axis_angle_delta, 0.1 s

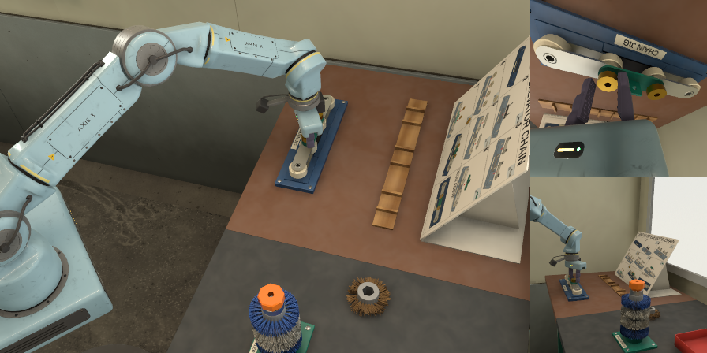R 727 36 66, 0 0 -100, 31 95 0, 34. Base. Camera 245 -832 1056, 26 61 -75, 87 -49 -10

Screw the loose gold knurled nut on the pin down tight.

position: 0.0 0.0 0.0; rotation: 0.06 0.12 -0.99 0.1; gripper: 0.0
